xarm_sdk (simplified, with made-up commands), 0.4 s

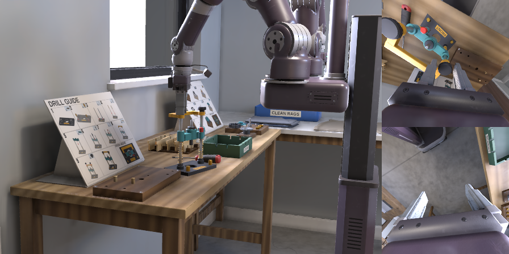R 51 -463 305, 0 0 -100, 96 -27 0, 94. L 444 -5 218, 0 0 -100, -22 97 0, 42. Base. Camera -156 1529 407, 34 -93 -15, -94 -35 2
right.set_servo_cartesian([50.7, -462.7, 305.3, 179.9, -0.1, 74.5])
right.set_gripper_position(850)
left.set_servo_cartesian([443.9, -4.9, 217.5, 179.9, 0.2, -167.1])
left.set_gripper_position(378)
base.move(0.0, 0.0, 0.0)

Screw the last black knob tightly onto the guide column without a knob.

right.set_servo_cartesian([50.6, -462.2, 305.5, 179.9, -0.1, 74.5])
left.set_servo_cartesian([444.7, -5.2, 218.2, 180.1, 0.2, -114.1])
